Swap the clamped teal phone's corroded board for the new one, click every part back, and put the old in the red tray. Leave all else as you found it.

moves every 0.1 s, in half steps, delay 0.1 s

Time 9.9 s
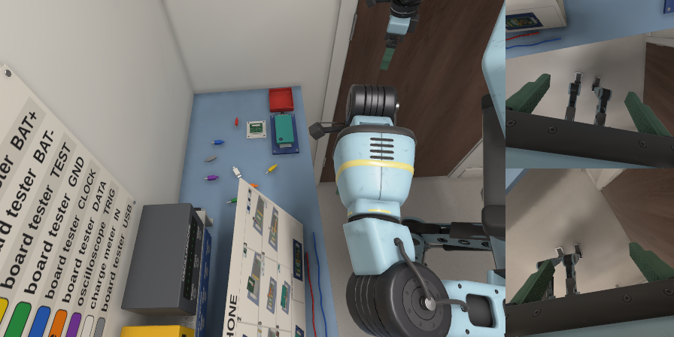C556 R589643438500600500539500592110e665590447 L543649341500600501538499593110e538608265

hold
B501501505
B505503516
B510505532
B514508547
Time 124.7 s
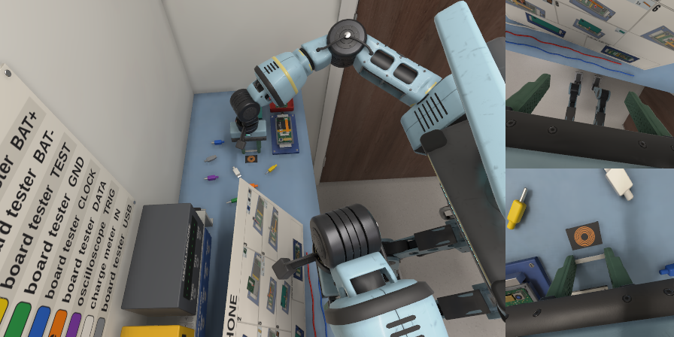C556 R482700398500600500400500500042e550619421 L522649283500600501494499600110e550608212

R503478502
R519458508
R538444515
R562448529
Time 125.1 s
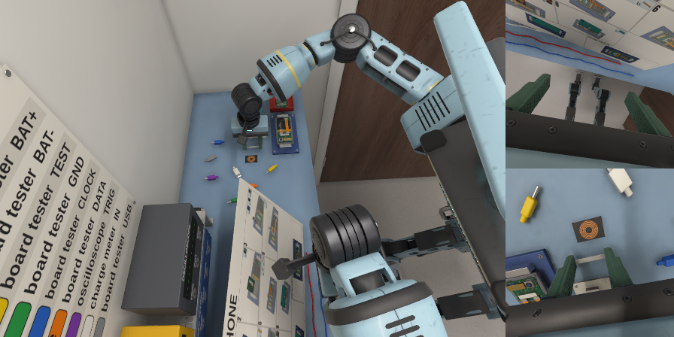C556 R487690400499600500400499500042e555615424 L522649283500600501494499600110e550608212

R585464539
R594482543
R591498541
R572514533
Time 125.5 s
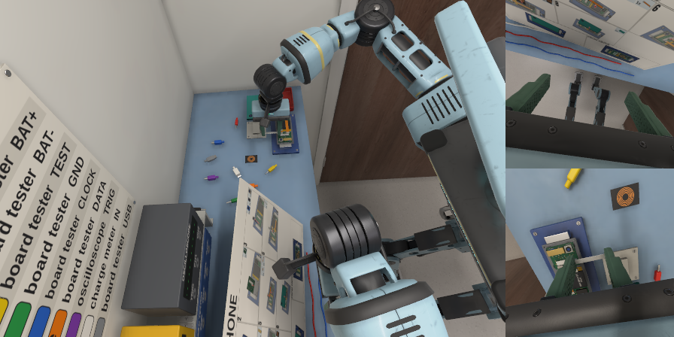C556 R506687409499600500400499500042e573614438 L522649283500600501494499600110e550608212

R549522523
R526520512
R509514504
hold
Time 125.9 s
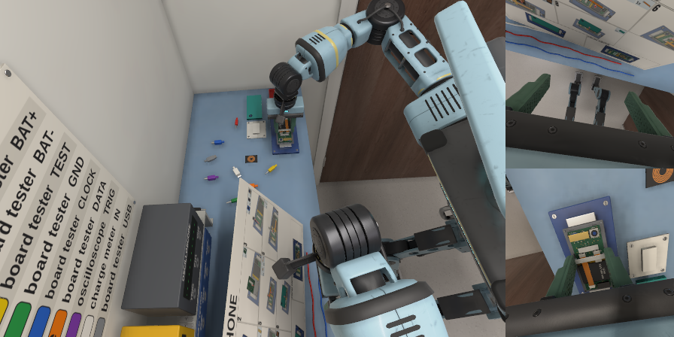C556 R511691411500600500400500500042e579618443 L522649283500600501494499600110e550608212

hold
hold
R498502499
R498504499
R498506499
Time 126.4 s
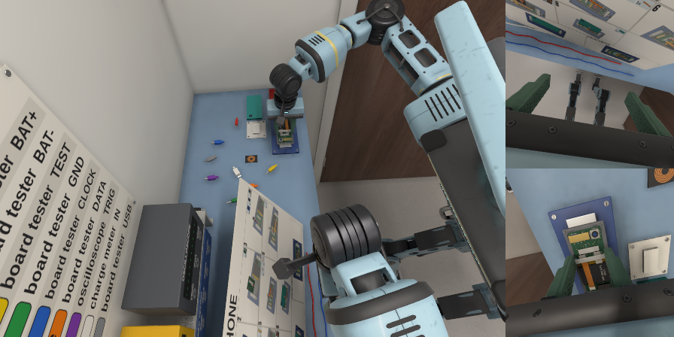C556 R511692411500600500400500500042e579618443 L522649283500600501494499600110e550608212

R500508500
R500510500
R500512500
R500512500
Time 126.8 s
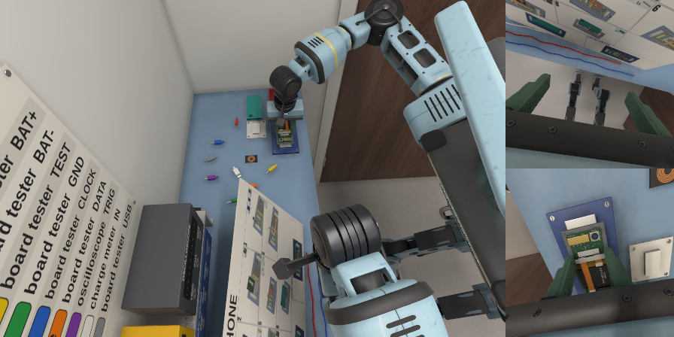C556 R511693411499600500400499500042e578618442 L522649283500600501494499600110e550608212

R500514500
R502510501
R502506501
hold
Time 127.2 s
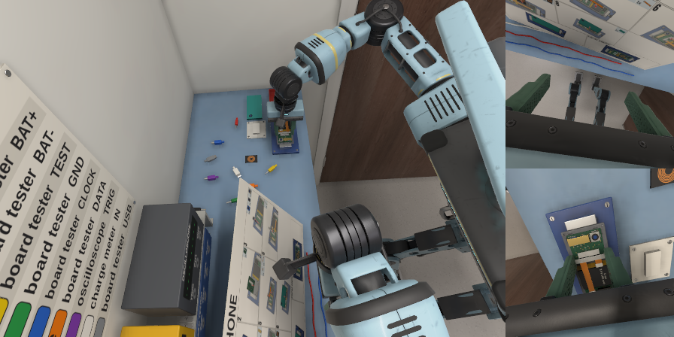C556 R511693411499600500400499500042e578618443 L522649283500600501494499600110e550608212

hold
R500500500
R500498500
R500496500
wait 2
R500498500500500500510
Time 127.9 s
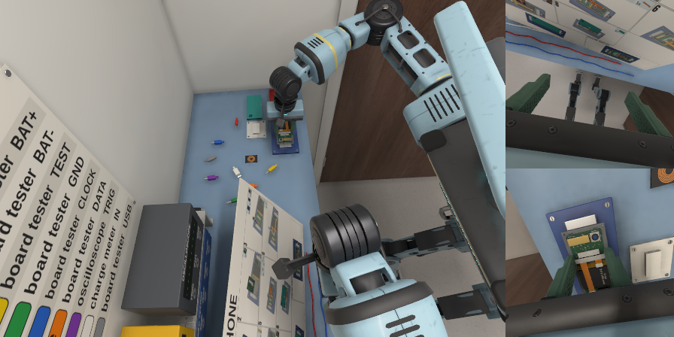C556 R511693411500600500400500500043e578618442 L522649283500600501494499600110e550608212

R500500500500500500506
hold
hold
hold
hold
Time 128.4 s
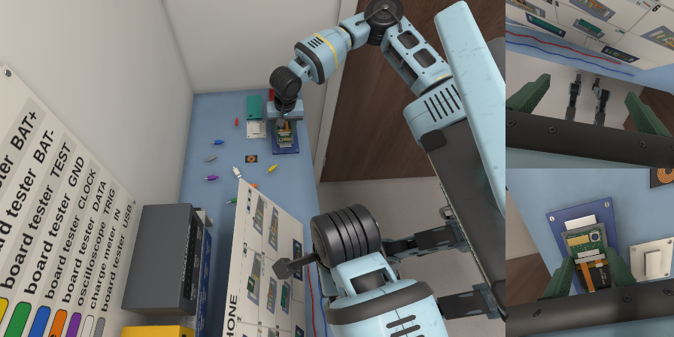C556 R511693411500600500400500500048e578618442 L522649283500600501494499600110e550608212

hold
R500490500
R498480499
R488476492
R473478482
R456484469
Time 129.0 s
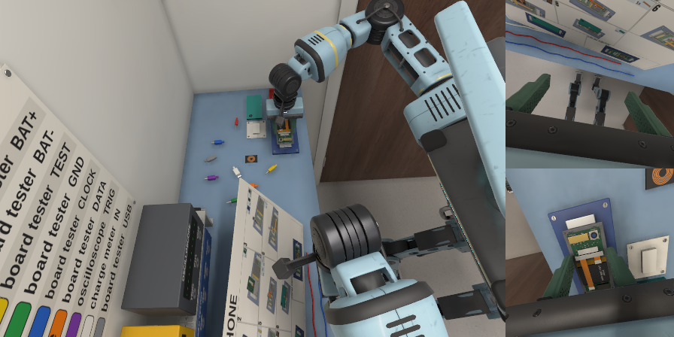C556 R509689410500600500400500500048e576616441 L522649283500600501494499600110e550608212

R440490456
R427498447
R422506444
R424516448
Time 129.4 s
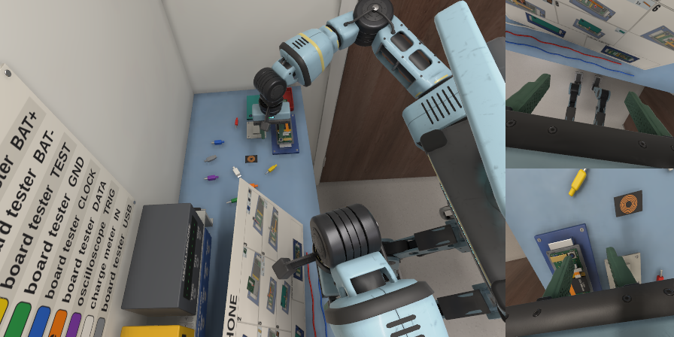C556 R496688400500600500400500500048e561611428 L522649283500600501494499600110e550608212

R433524453
R449536464
R466540475
R483528489
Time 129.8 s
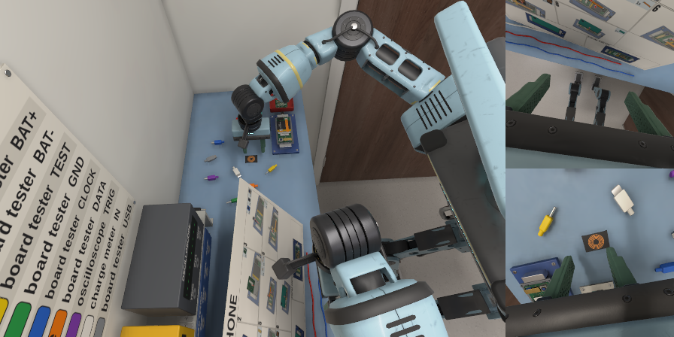C556 R483694391500600500400500500048e550615418 L522649283500600501494499600110e550608212

hold
hold
hold
R500512500
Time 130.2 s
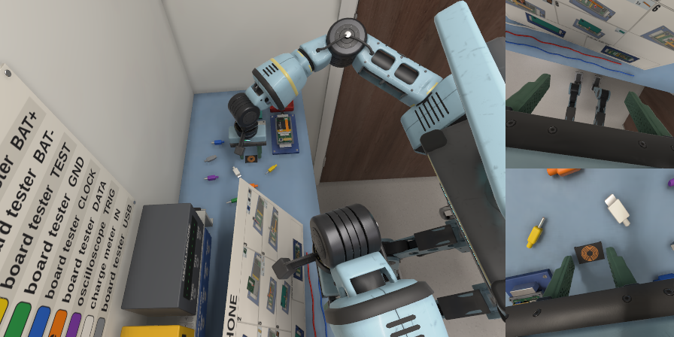C556 R482696390500600500400500500048e549616417 L522649283500600501494499600110e550608212

R500524500
R500522500
R500512500
hold
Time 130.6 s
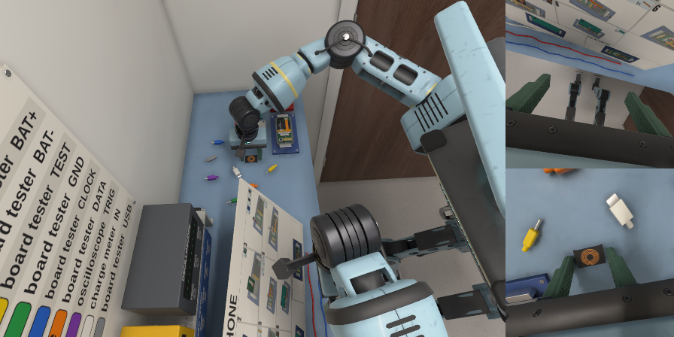C556 R481700390500600500400500500048e548617417 L522649283500600501494499600110e550608212

R500502500
R500502500500500500460
R500502500500500500460
R500500500500500500460
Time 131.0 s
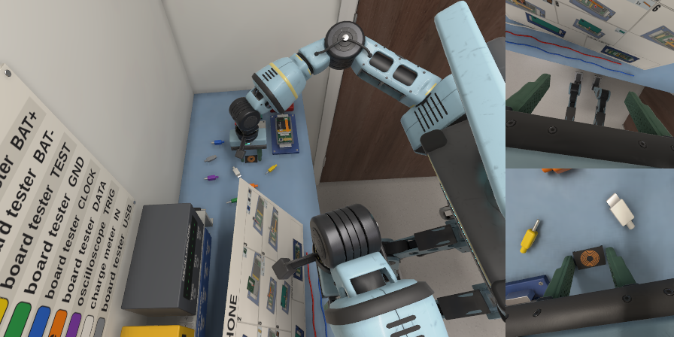C556 R481700390500600500400500500042e548618417 L522649283500600501494499600110e550608212

R500500500500500500490
R500500500500500500490
R500500500500500500490
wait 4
R500490500
R502478501
R509464508
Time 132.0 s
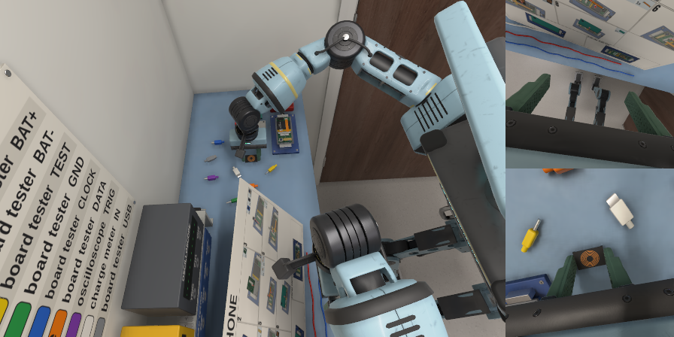C556 R482697390500600500400500500041e549617417 L522649283500600501494499600110e550608212

R518456519
R533458534
R546466547
R557474559
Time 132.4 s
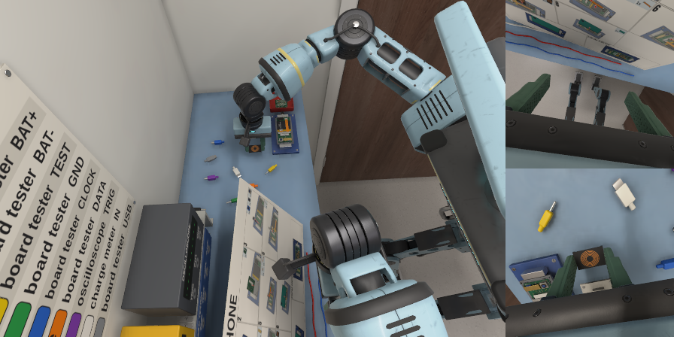C556 R488690397499600500400499500041e557612425 L522649283500600501494499600110e550608212

R562480565
R565488569501498498500
R563496568
R559504560
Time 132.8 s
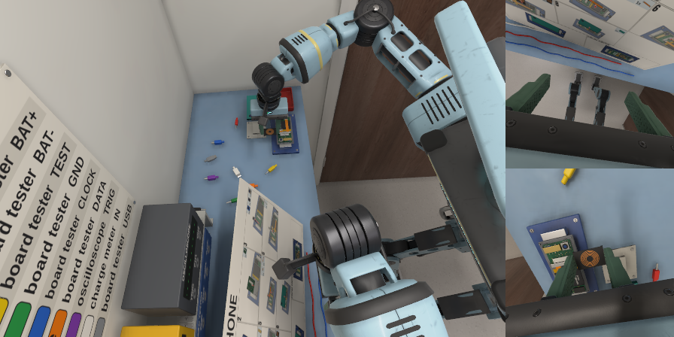C556 R503687413499600500400499499041e572614438 L522649283500600501494499600110e550608212

R550508552
R537514539
R524518525
R513516513
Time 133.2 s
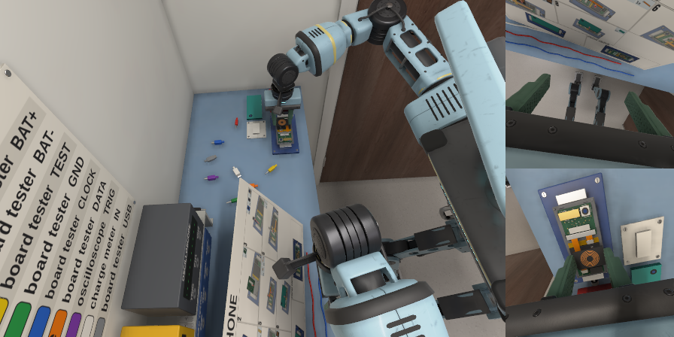C556 R511690420500600500400500499041e582619444 L522649283500600501494499600110e550608212

R504510505
hold
hold
hold
R498504499
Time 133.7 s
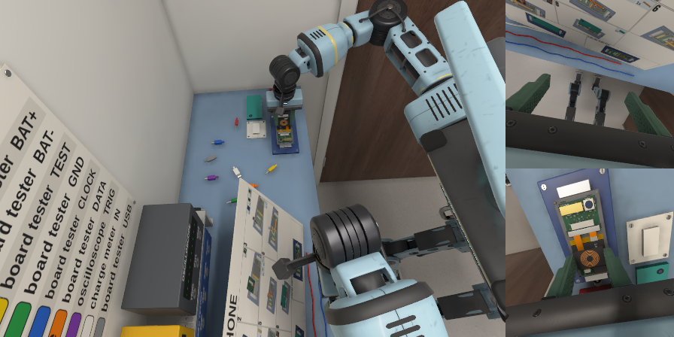C556 R511691420500600500400500499041e582620445 L522649283500600501494499600110e550608212

R498510499
R500512500
R500512500
R500512500
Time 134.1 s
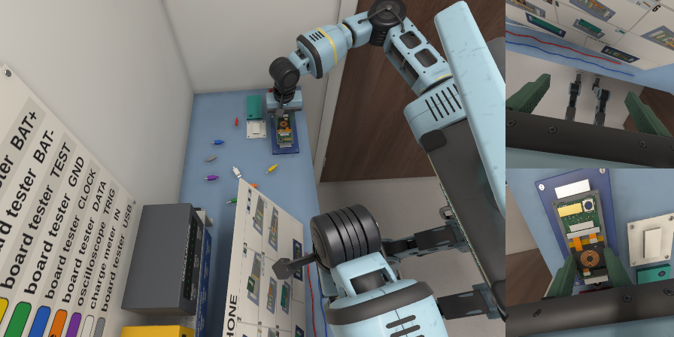C556 R511693420500600500400500499041e582620445 L522649283500600501494499600110e550608212

R500514500
R500512500
R500508500
hold
hold
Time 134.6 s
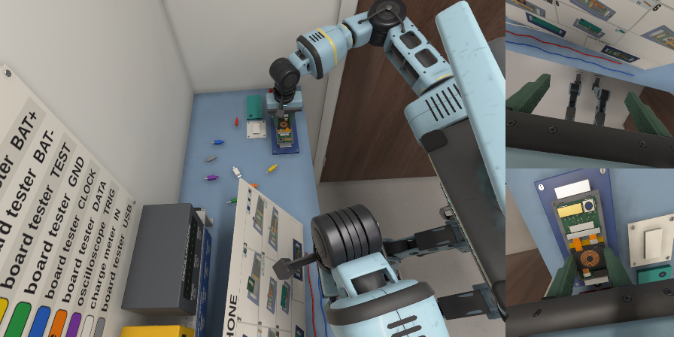C556 R511693420500600500400500499041e581620445 L522649283500600501494499600110e550608212

R500500500
R500498500
R500496500
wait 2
R500498500500500500510
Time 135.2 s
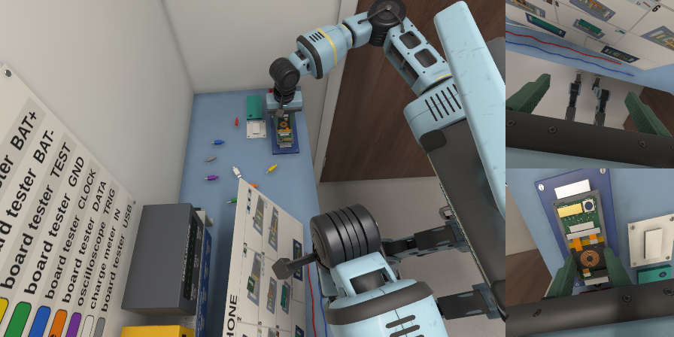C556 R511693420500600500400500499041e582620445 L522649283500600501494499600110e550608212

R500498500500500500507
hold
R500502500
hold
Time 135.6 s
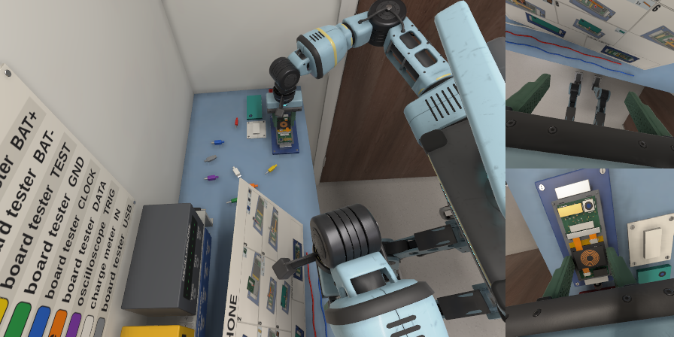C556 R511693420500600500400500499048e582620445 L522649283500600501494499600110e550608212

hold
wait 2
R500490500
R499482502
R492480509
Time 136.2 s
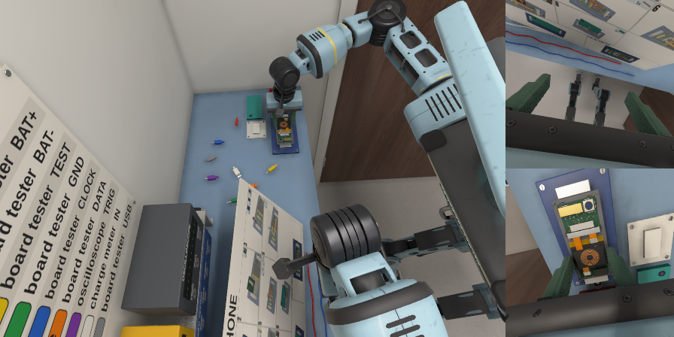C556 R511691420500600500400500499048e582620445 L522649283500600501494499600110e550608212

R482482520500500500520
R470484535
R459488547
R450494558
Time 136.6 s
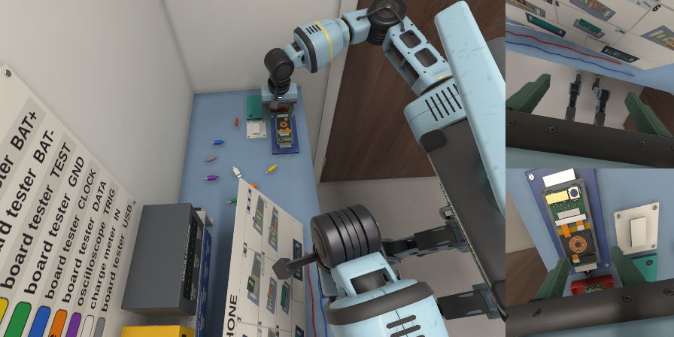C556 R504688429500600500400500499068e579618443 L522649283500600501494499600110e550608212

R443500565
R440506566
R442510567
R445516562
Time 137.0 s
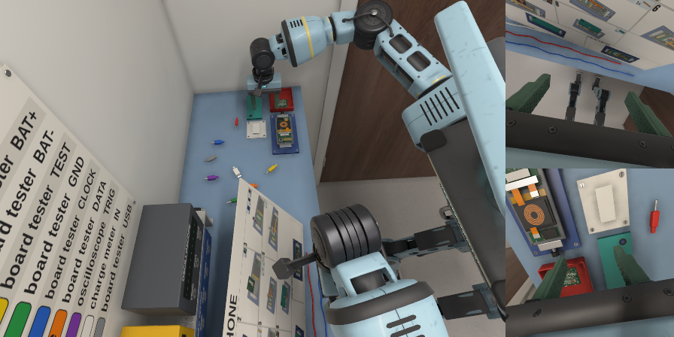C556 R493689441500600500400500499068e568619437 L522649283500600501494499600110e550608212

R452524555
R465532539
R478534526
R488522514
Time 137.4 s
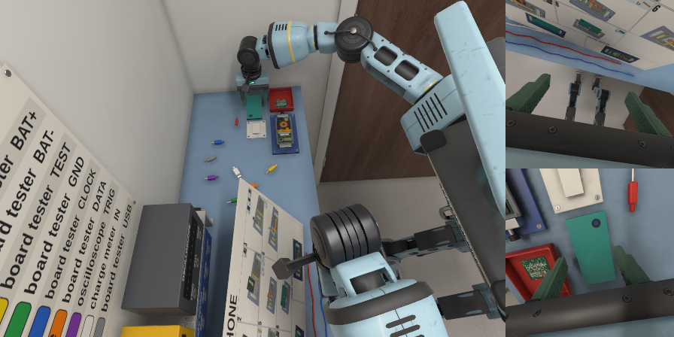C556 R485695450500600500400500499068e558625431 L522649283500600501494499600110e550608212

hold
hold
hold
R502510501
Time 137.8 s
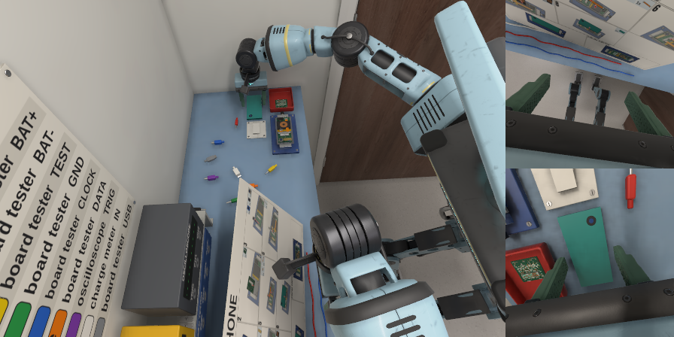C556 R484695451500600500400500499068e557626430 L522649283500600501494499600110e550608212

R503520499
R501522498
R500516500
R498508499
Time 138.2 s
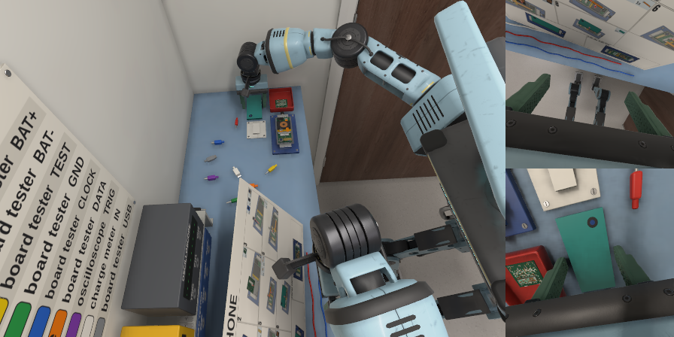C556 R485699451500600500400500499068e557628430 L522649283500600501494499600110e550608212

hold
hold
R500500500500502500460
R500500500500500500460
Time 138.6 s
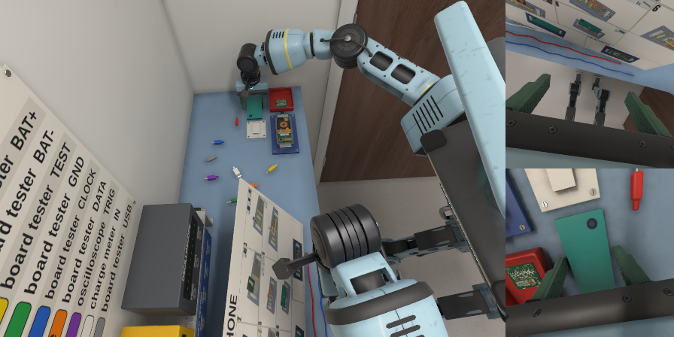C556 R484700451500600500400500500058e557628430 L522649283500600501494499600110e550608212

R500500500500500500460
R500500500500500500490
R502500501500500500490
R502500501500500500490
R500500500
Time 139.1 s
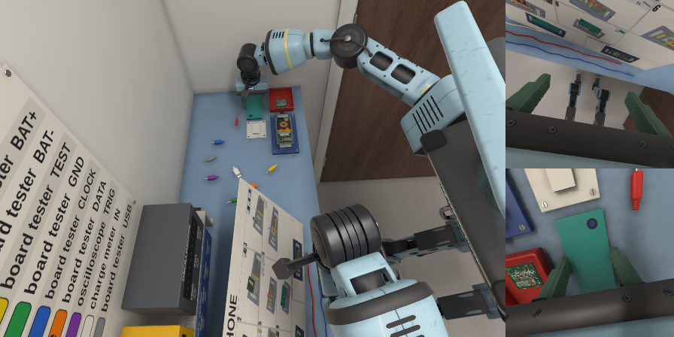C556 R484700451500600500400500500057e557628430 L522649283500600501494499600110e550608212

hold
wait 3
R500492500
R501480498
R508466491
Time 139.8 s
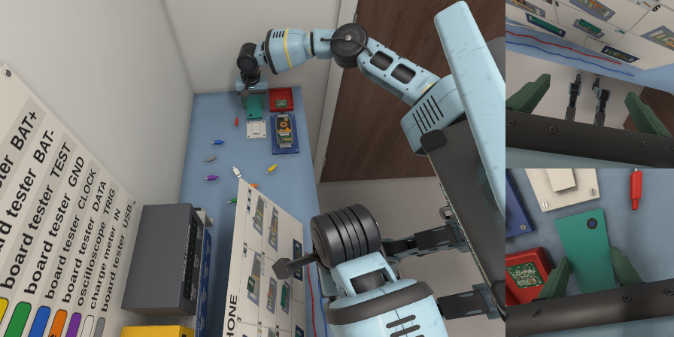C556 R485697450500600500400500500057e557627430 L522649283500600501494499600110e550608212

R519458479
R531458460
R541464445
R551474433
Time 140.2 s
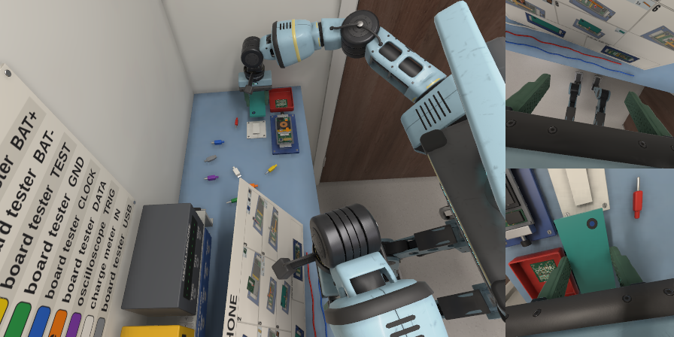C556 R492689441499600500400499500057e566620436 L522649283500600501494499600110e550608212

R557482425
R561490423
R561496423
R556504426
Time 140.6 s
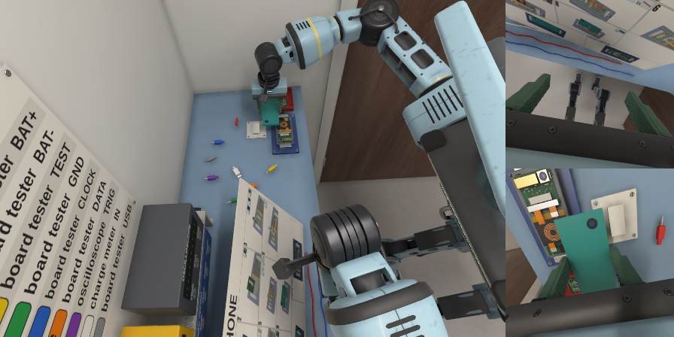C556 R503687426499600501400499500057e577617442 L522649283500600501494499600110e550608212

R546508437
R535516454
R521518471
R512516486
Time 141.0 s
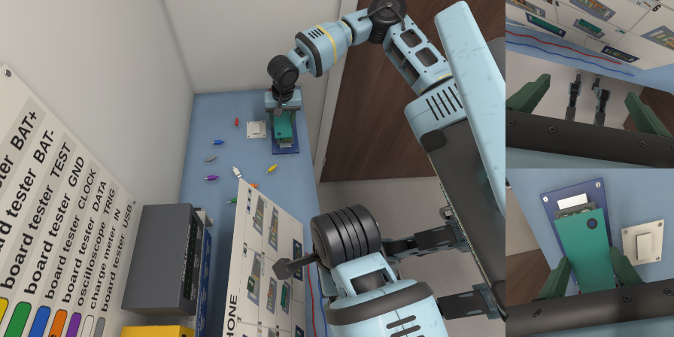C556 R510690416500600500400500500057e580618443 L522649283500600501494499600110e550608212

R503512495
R500506500
hold
hold
